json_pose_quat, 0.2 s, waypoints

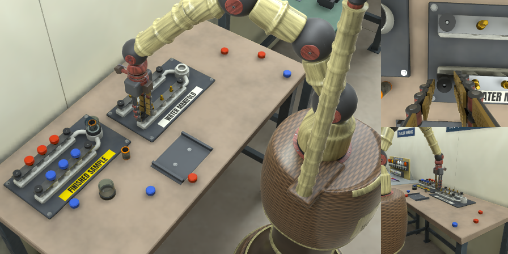R 597 254 961, 0 0 -100, 19 -98 0, 33. Base. Camera -358 1042 2297, 44 -48 -76, -74 -67 0
{"arm": {"position": [0.597, 0.254, 0.961], "rotation": [0.001, 0.996, 0.093, 0.001], "gripper": 0.033}, "base": [0.000, 0.000, 0.000]}

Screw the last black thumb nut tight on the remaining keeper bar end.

{"arm": {"gripper": 0.000}}
